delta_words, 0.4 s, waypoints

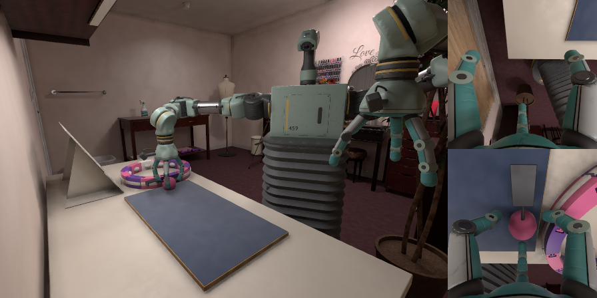R -224 309 819, 0 100 0, -17 0 99, 75, tips 0 -46 147, 39 23 146, -39 23 147. L 298 124 400, 0 100 0, -94 0 35, 142, tips 0 82 147, 71 -41 147, -71 -41 147. Base. Camera 356, 0 22 97, 100 2 0

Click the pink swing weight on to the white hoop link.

R down 12 tipaway 0 close 22t500512500i490494500m510494500 L right 0 tipaway 0 B500500500
